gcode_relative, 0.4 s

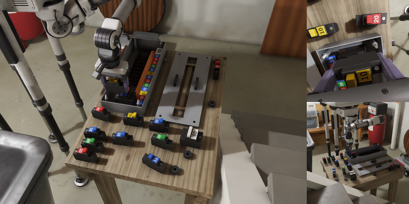R 491 -208 123, 0 0 -100, -98 17 0, 75. Base. Camera 711 -937 856, -7 67 -74, 100 7 -4

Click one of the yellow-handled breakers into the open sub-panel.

G91 G1 X29.6 Y54.6 Z-9.4 A-0.3 B0.1 C0.0 S65.4
